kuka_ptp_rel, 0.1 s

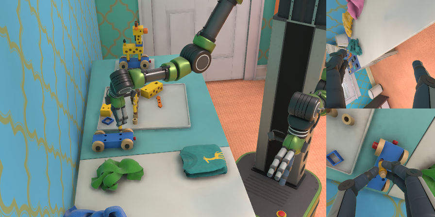R joints 19 30 68 -40 -97 -94, 592 -471 104, 0 0 -100, 35 94 0, 4, tips 0 -10 144, 12 10 146, -12 12 146. L joints 0 6 112 0 -109 0, 600 221 178, 75 0 -66, -66 0 -75, 126, tips 0 75 145, 12 -74 147, -12 -74 147. Torso joints 622. Base. Camera 1478 479 1029, -65 -52 -56, -61 79 -4

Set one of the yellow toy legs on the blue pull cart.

R: PTP_REL {A1 0.56, A2 -0.15, A3 0.17, A4 1.52, A5 0.63, A6 0.07}
R: GRIP(0.0)
